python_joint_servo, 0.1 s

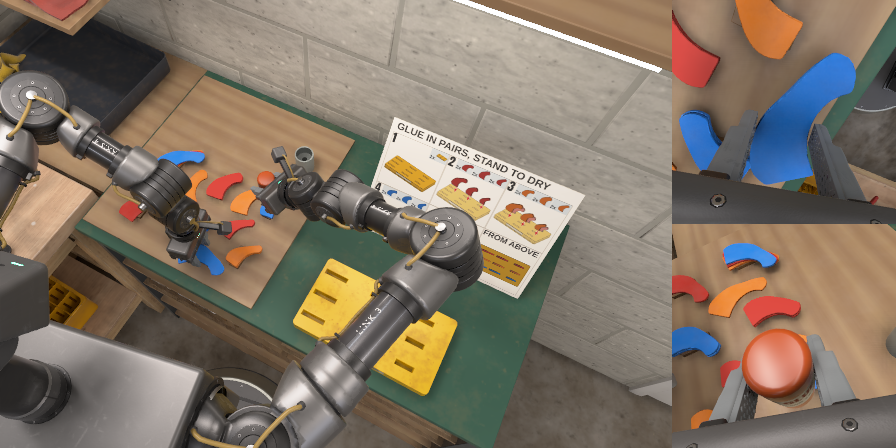R joints 97 32 -117 107 -16 -8 -85, 579 -45 159, 34 69 -64, 90 -44 0, 39. L joints 100 6 -116 115 -63 -1 -72, 412 62 71, 0 0 -100, -100 -2 0, 45. Torso joints 774. Base. Camera 75 -356 1116, 43 12 -90, 29 -96 1
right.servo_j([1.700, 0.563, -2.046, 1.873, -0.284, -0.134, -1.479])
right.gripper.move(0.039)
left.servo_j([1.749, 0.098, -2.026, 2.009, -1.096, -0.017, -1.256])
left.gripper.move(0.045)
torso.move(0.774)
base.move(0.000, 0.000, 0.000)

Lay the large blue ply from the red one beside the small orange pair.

right.gripper.move(0.029)
left.servo_j([1.691, 0.087, -2.057, 1.973, -1.080, -0.068, -1.281])
left.gripper.move(0.039)
